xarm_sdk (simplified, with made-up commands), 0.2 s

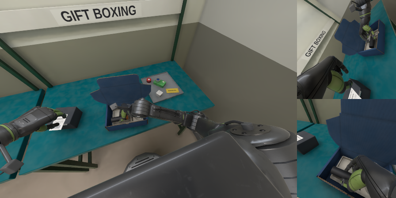R 381 36 63, -10 51 -85, 99 -6 -15, 11, tips 16 30 124, 16 67 125, 7 45 62, -10 43 56, -22 42 51. L 398 278 178, 41 1 -91, -55 80 -24, 13, tips 15 -27 124, 15 -66 126, 6 -44 74, -10 -40 66, -21 -39 60. Base. Head -20 53. Camera 90 -24 585, 56 -21 -80, -35 -94 0
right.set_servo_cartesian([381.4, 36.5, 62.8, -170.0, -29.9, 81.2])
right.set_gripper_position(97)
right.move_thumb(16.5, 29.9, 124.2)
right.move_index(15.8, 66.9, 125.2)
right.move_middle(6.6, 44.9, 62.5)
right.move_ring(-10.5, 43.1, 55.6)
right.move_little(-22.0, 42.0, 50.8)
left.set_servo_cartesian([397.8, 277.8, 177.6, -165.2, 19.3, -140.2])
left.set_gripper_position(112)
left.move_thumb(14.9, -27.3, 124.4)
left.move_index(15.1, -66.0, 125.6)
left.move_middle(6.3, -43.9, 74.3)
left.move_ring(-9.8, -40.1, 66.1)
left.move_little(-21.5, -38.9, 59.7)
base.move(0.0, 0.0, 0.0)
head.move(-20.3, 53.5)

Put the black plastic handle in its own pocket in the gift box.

right.set_servo_cartesian([382.0, 37.0, 52.8, -170.1, -30.0, 81.3])
right.set_gripper_position(0)
right.move_thumb(17.7, 45.7, 119.4)
right.move_index(17.9, 50.2, 120.1)
right.move_middle(6.6, 45.0, 62.4)
right.move_ring(-10.2, 42.6, 55.7)
right.move_little(-21.3, 41.1, 51.5)
left.set_servo_cartesian([397.8, 278.2, 177.5, -165.2, 19.3, -140.2])
left.set_gripper_position(116)
left.move_thumb(14.7, -27.2, 124.7)
left.move_index(14.9, -66.5, 125.6)
left.move_middle(6.2, -43.8, 74.6)
left.move_ring(-10.2, -40.2, 66.6)
left.move_little(-21.2, -38.9, 59.9)
